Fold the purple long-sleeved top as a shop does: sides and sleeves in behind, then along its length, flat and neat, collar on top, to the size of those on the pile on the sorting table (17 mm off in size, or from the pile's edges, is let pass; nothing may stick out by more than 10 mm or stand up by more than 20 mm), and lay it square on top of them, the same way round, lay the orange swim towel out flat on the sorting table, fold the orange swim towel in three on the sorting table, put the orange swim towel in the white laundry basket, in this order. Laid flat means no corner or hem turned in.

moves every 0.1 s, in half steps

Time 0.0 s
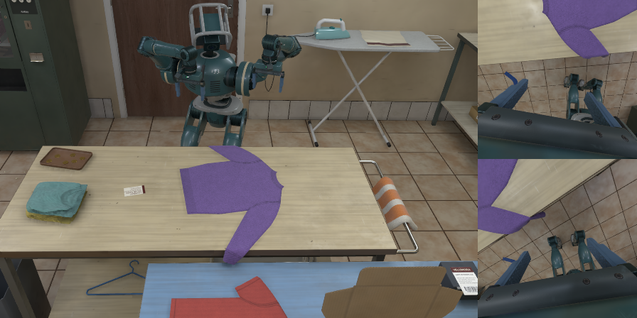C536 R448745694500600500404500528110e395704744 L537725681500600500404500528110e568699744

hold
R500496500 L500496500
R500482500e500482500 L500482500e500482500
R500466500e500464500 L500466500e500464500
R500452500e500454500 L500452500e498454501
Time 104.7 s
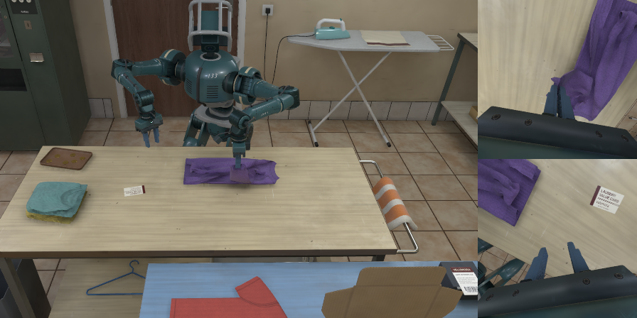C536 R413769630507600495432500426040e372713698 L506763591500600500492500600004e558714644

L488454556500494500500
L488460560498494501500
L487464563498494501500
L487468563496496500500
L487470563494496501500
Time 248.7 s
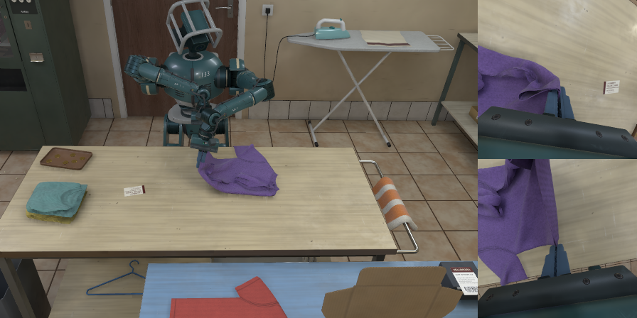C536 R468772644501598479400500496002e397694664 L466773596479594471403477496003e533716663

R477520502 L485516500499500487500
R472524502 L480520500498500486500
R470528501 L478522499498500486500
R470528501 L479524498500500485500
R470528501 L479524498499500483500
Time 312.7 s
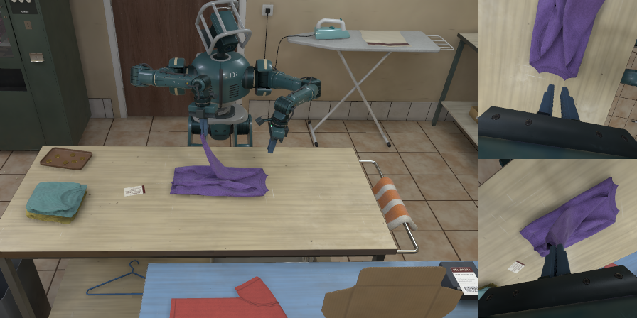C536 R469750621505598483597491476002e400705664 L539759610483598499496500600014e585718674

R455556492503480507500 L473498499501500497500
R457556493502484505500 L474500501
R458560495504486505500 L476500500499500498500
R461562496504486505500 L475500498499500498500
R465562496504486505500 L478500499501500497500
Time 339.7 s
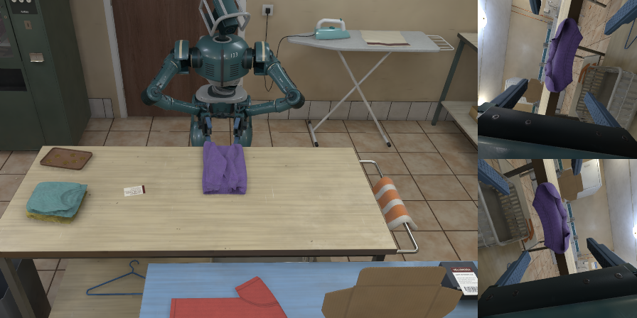C536 R472799694525511404501401489110e398757721 L503800695483510402499599511110e578762732

hold
hold
R496502491e492504506 L506502493
R489504481e481506511 L508506483e514504511
R486506469e472508515 L511508471e522508519
R487506462e469508518 L511510462
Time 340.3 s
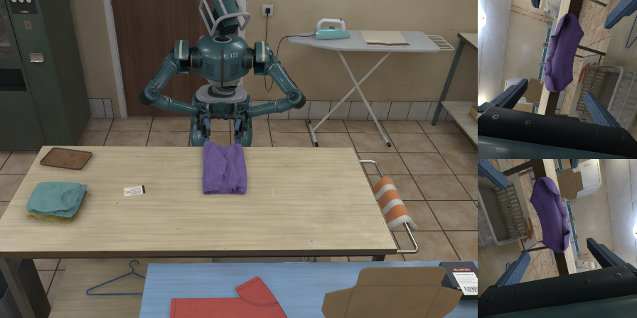C536 R470800690525511404501401489110e394758723 L505801692483510402499599511110e581763734

R492506458500500500500e474510516 L509508456
R499502454 L501504453
R505502454 L496502453
R508500455 L494502457
R508500464 L492502464
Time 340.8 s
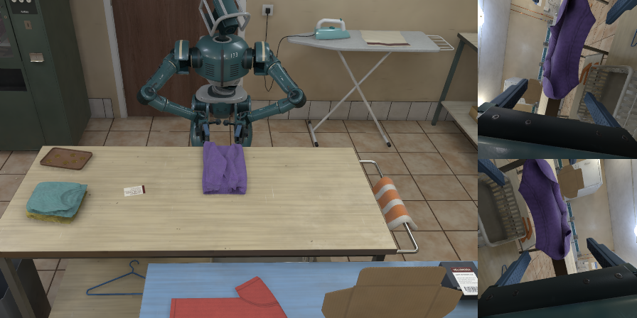C536 R470801679524511404501401489110e392758724 L505802680483510402499599511110e581761733

R506498475 L493500475
R506500489 L496498486
R503500497
hold
hold
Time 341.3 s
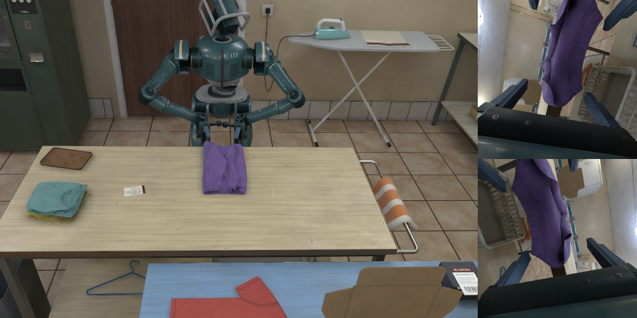C536 R471801675525511404501401489110e393758723 L504802677483510402499599511110e580761732

R500498500500500500460 L502494499500500500460
R500494500500500500460 L502490499500500500460
R500492500500500500460 L500486500500500500460
R498490501500500500460 L499486503500500500460
R499490503500500500460 L499488503500500500460e501490497
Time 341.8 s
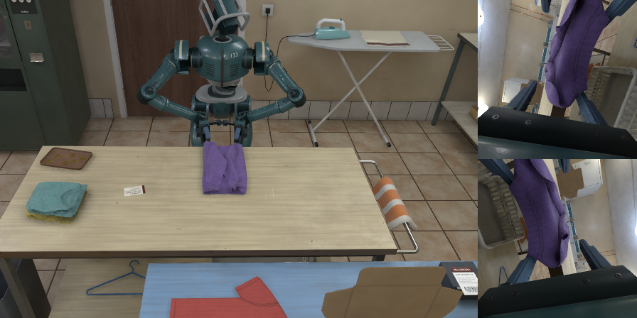C536 R471800675525511404501401489083e392757723 L504800677483510402499599511078e580760732

R500490504500500500460 L500490504500500500460e498490496
R500492504500500500460 L498492505500500500460
R498496505500500500460 L499494507500500500460
R499496507500500500460 L501496506500500500460
R499498507500500500460 L501498506500500500460
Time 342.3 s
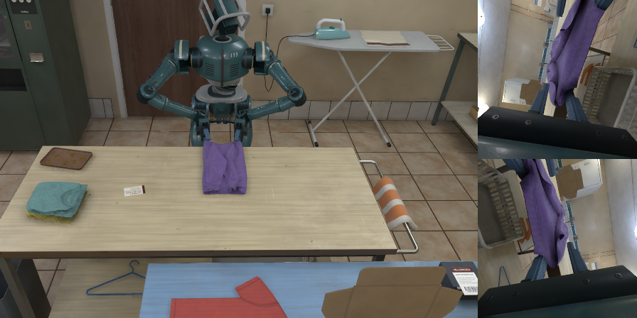C536 R471798677525511404501401489033e391756724 L504798678483510402499599511028e581758732

R501498506500500500462 L501500506500500500467
R500500504 L500500504
hold
hold
hold
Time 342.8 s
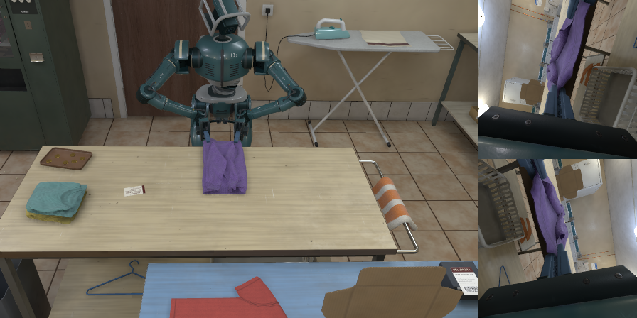C536 R471798678525511404501401489004e391756724 L504797679483510402499599511003e581759732

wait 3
R501500502
hold
hold
L501500502
L501498502
R500492500504500500500 L501494502504500500500
R499484503511500500500 L499486503512500501500
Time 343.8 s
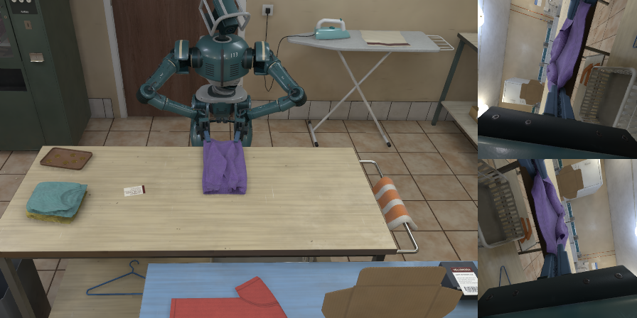C536 R471797678525512404501401488004e391756724 L504797679483512402499599512003e581758732

R498474505520500500500e488462497 L500474504520500500500
R500466509527500501500 L501468508526500499500
R500462509529500502500 L500464509529500502500
R500464509529500502500 L500464509529500502500
R501464506529500502500 L499464507529500500500
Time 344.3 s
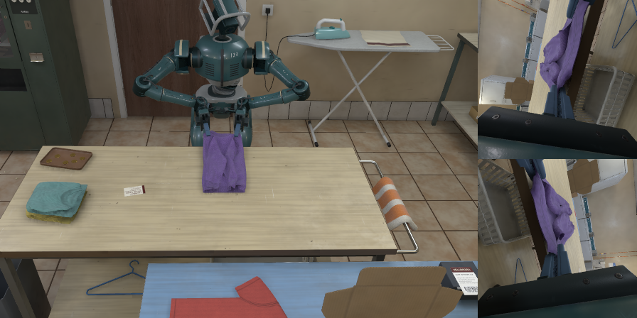C536 R471789680524533409501406466004e387745723 L504789681483533407499594534003e585749732

R501464506529500502500 L499464507529500500500e510448498
R500464509528500503500 L501464506529500502500e509448500
R499466507528500503500 L501464506529500502500e510448502
R499466507529500502500 L499466507529500502500
R498466505529500500500e493448508 L499466507529500500500
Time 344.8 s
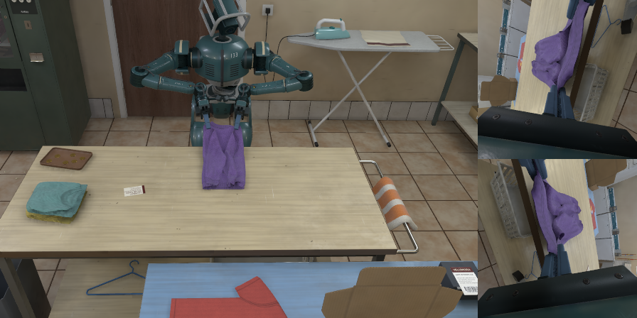C536 R471779681523555420503418443004e385733724 L504779683482555419498583556003e588736732

R500466504529500500500 L502466504530500499500
R501466502529500502500 L501468502531500501500
R501468497531500501500 L501468497529500502500
R499468494531500501500 L499466494529500502500
R500468491529500502500 L500466489529500500500
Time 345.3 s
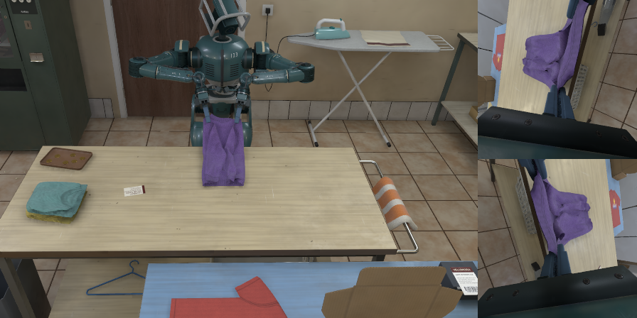C536 R471770681523575437503435424004e384722726 L504770683482574436497565576003e588726733

R501468488529500502500 L499468487529500500500
R501470487529500502500 L501472487529500502500
R501472487529500500500 L501472487529500502500
R501472482529500500500 L502474484529500502500
R502476479529500502500 L500476480529500500500
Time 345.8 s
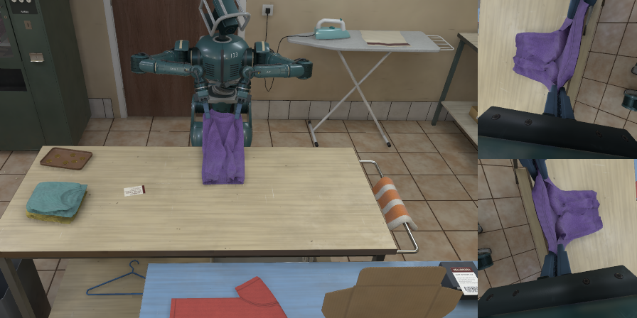C536 R471762677522588459503457410004e388717725 L504763679481588457496543590003e584721731

R502478475529500502500 L502478475529500500500e468482484
R501480473527500501500 L501478473529500500500
R501484478522500501500 L500482476522500501500
R501490482516500502500 L501490482516500502500
R502494490509500500500 L502496490
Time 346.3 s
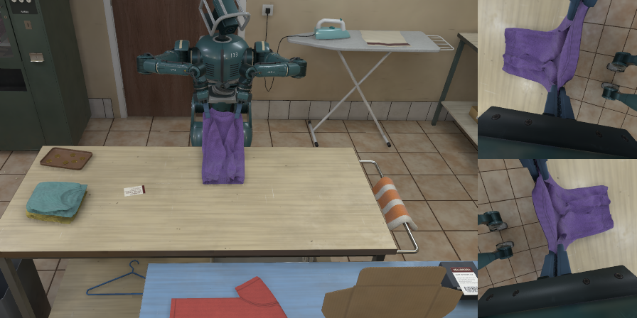C536 R471758672522595478504477403003e396716721 L504758673480595477497523597003e576718727

hold
hold
hold
L500500500502500499500
hold
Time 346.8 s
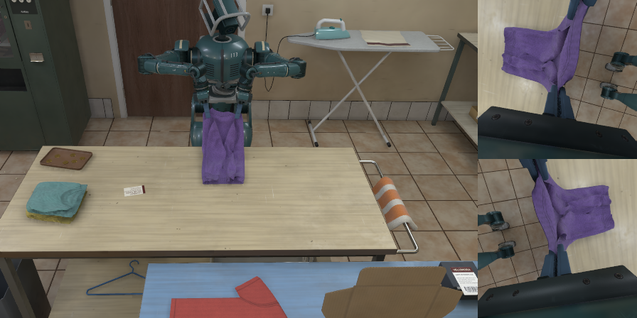C536 R471757671522596480504479402003e397716721 L505758672480596479496521598003e575718727

hold
B501500500
R499500503 L499498503 B502500500
R498500505 L500500504 B503500500
R499500507e495492504 L500500509 B503500500
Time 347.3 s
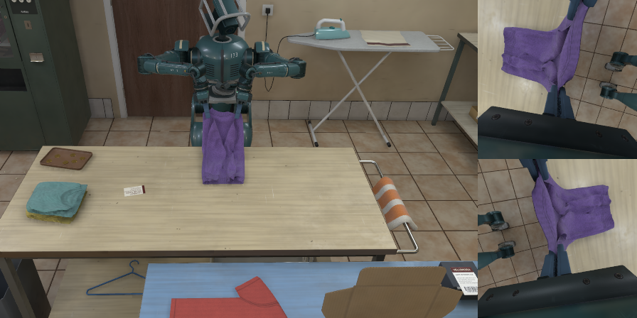C536 R471757671521596480504479402003e396716720 L504757672480596479497521598003e575718726

R500498509 L500500511 B504500500
R501500513 L500500511 B506500500
R499502513 L499500512 B507500500
R499500513 L499500513 B508500500
R499498518 L499500518 B508500500
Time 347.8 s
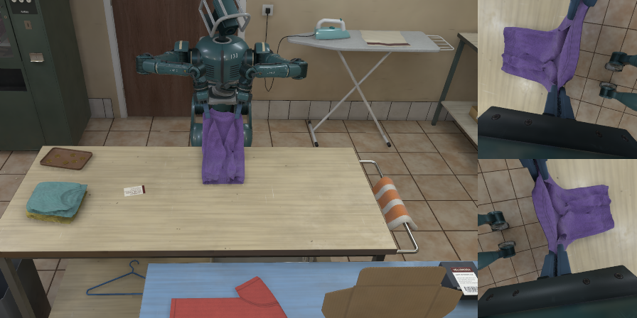C536 R471757671522596480504479402003e395715718 L504758672480596479496521598003e577718724

R498498521 L500500520 B509500500
R498502521 L500500520 B510500500
R499500522 L499500522 B512500500
R500500524 L498500525 B513500500
R498500525 L499500527 B513500500
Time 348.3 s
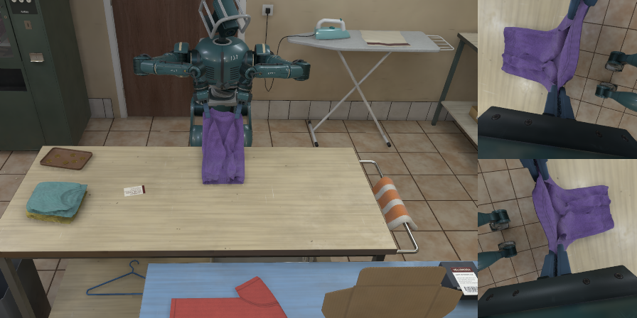C536 R471757671522596480504479402003e393715714 L504757672480596479497521598003e580718720

R499500527 L499500527 B513500501
R500500529 L500500529 B514500501
R498500529 L500500529 B515500500
R498500529 L499500531 B516500500
R497500532 L497500532e510494508 B516500500
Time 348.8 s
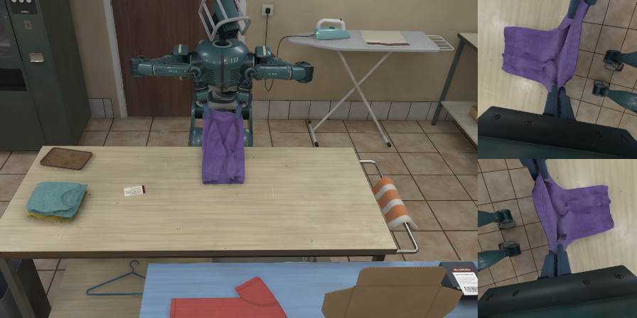C536 R471757670522596480504479402003e390714708 L505757672480596479496521598003e583718714

R500500533 L500500533e511490510 B516500500
R500500533 L500500533 B517500500
R498500534e491490509 L498500534 B517499500
R498502534 L498502534 B518499500
R497500537 L499500536 B518500500
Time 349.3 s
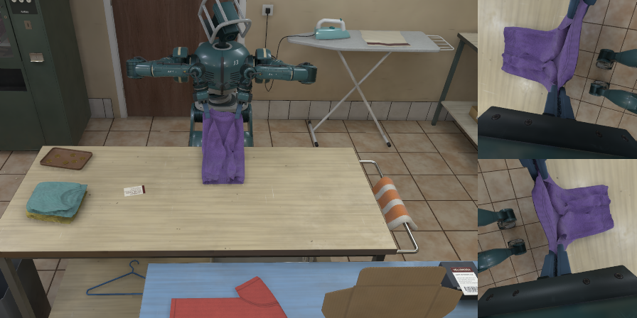C536 R471757670522596480504479402003e387713701 L504758672480596479496521598003e585716707

R499500536 L500500535 B518500501
R499500536 L500500535 B517500501
R499500536 L499500536 B517500500
R499500536 L499500536 B518500500
R498500534 L498500534 B518500500
